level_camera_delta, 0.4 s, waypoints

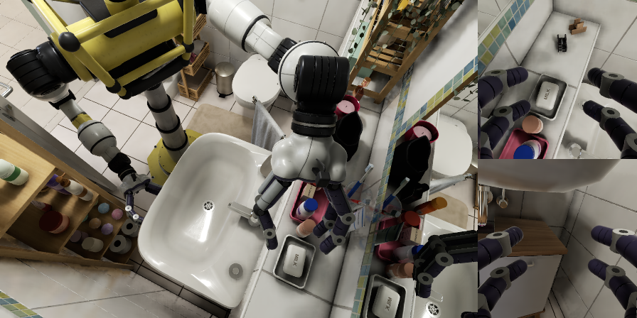R -395 1229 296, 64 7 -77, -73 -27 -63, 103, tips 29 -65 235, 29 64 234, -29 64 234, -29 -64 234. L 140 591 96, -4 70 -71, -100 0 6, 90, tips 29 58 234, 29 -57 235, -29 -57 235, -29 57 234. Camera 1902, 1 90 43, 100 -1 0

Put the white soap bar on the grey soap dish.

R500500500500500500501t500500500i500500500m500500500r500500500 L509530457503498499501t500500500i500499500m500499500r500501500
